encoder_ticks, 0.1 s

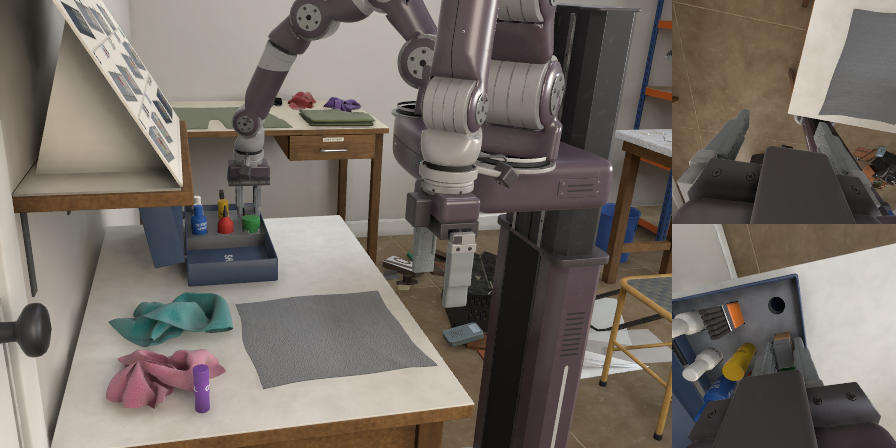R joints 30 32 67 54 -12 24 71, 399 -407 61, 1 -10 -99, -100 0 -1, 29. L joints 43 23 4 144 0 8 -43, 237 355 222, 0 0 -100, 1 -100 0, 94. Torso joints 794. Base. Camera 554 1064 574, -23 -91 -35, -97 23 3
2391,2417,2813,2658,1908,2320,2858,29,2542,2310,2097,3686,2046,2144,1563,94,794,0,0,2048

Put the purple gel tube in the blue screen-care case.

2392,2375,2813,2687,1915,2331,2829,29,2543,2310,2097,3686,2047,2143,1561,94,794,0,0,2048
